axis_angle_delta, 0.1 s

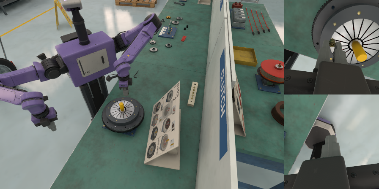R 400 -370 211, -1 1 -100, -20 -98 0, 0. L 384 73 177, 0 1 -100, 77 -63 0, 12. Base. Camera 1044 -258 927, -57 39 -73, 59 81 -2

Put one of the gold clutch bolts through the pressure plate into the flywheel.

right position: 0.0 0.0 0.0; rotation: 0.99 -0.15 0.01 0.1
left position: -3.0 -7.2 -1.5; rotation: -0.04 0.01 -1.00 12.5; gripper: 0.0
base: 0.0 0.0 0.0
